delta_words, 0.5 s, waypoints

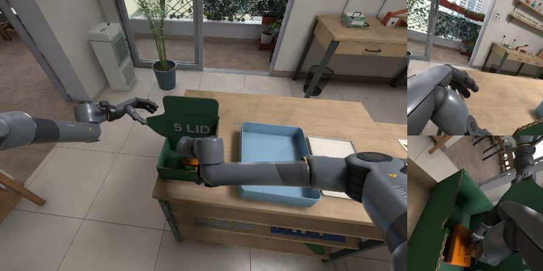R -47 586 416, 18 91 37, -88 -2 47, 0, tips 16 40 123, 24 49 123, 6 52 124, -13 52 121. L -214 517 568, 84 54 -7, -13 7 -99, 72, tips 16 -2 124, 28 -90 125, 6 -91 125, -17 -91 121. Base. Head 0 49. Camera 1438, 0 75 66, 100 0 0

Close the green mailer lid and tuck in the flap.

R right 4 down 15 near 2 tipnear 1 cw 1 tipright 1 open 1t501504498i500503501r500500500 L right 27 down 6 near 27 tipnear 1 open 4t501502500i500497500m500499500r500497500 B500500500 E503500
